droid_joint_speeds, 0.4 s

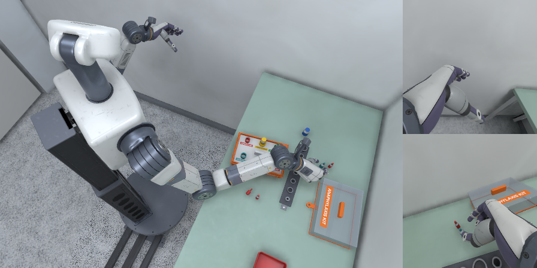R joints 19 12 18 86 -21 -54 92, 649 -505 85, 76 2 -65, 2 -100 0, 16, tips 15 25 124, 15 69 125, 6 43 74, -10 40 66, -22 39 60. L joints -1 21 19 139 27 -83 66, 483 306 232, 53 -52 -67, -70 -71 0, 96, tips 15 12 123, 21 -106 124, 4 -106 125, -13 -107 122, -28 -104 102. Torso joints 778. Base. Camera 32 -570 1171, 25 39 -89, 82 -57 -2

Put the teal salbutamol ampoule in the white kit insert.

[0.08, 0.05, -0.10, -0.22, -0.05, 0.09, 0.15, 0.83, 0.000, 0.000, 0.000, 0.000, 0.000, 0.000, 0.000, 0.000, 0.000, 0.000, 0.000, 0.000, 0.000, 0.000, 0.000, 0.01, 0.00, -0.01, -0.01, 0.00, 0.00, 0.00, 0.00, 0.000, 0.000, 0.000, 0.000, 0.000, 0.000, 0.000, 0.000, 0.000, 0.000, 0.000, 0.000, 0.000, 0.000, 0.000, -0.001, 0.000, 0.000, 0.000]
